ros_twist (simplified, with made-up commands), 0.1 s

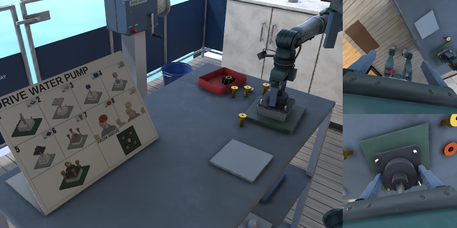R 394 -334 935, -1 -1 -100, -61 -79 1, 87. L 472 89 1268, 0 0 -100, 0 -100 0, 110. Base. Camera 860 672 1510, -8 -85 -53, -100 9 1

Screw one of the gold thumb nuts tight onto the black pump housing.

right_twist: {linear: {x: -0.005, y: -0.001, z: 0.050}, angular: {x: 0.00, y: 0.00, z: 0.00}}
right_gripper: {position: 0.087}
left_twist: {linear: {x: 0.000, y: 0.000, z: 0.000}, angular: {x: 0.00, y: 0.00, z: 0.00}}
left_gripper: {position: 0.110}
cmd_vel: {linear: {x: 0.000, y: 0.000}, angular: {z: 0.00}}
